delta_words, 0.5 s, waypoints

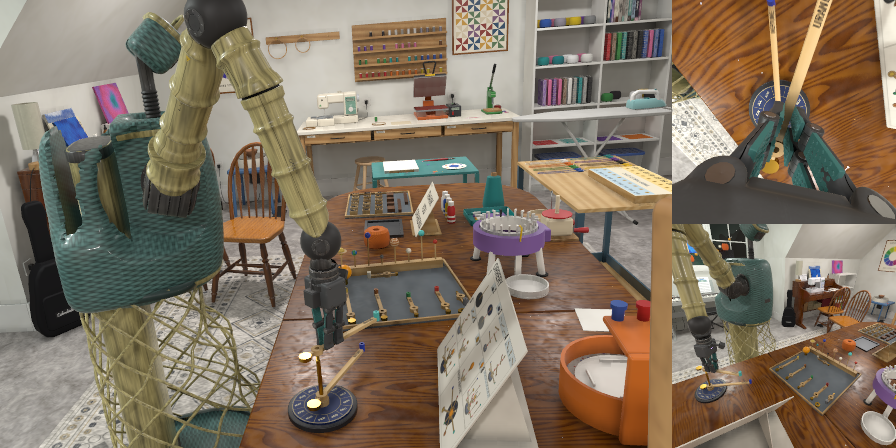R -61 627 1075, 0 100 0, 67 0 -74, 11. Base. Camera 1560, -2 32 95, 100 8 0

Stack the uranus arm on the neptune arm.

R down 45 away 1 tipaway 0 close 11 B500500500
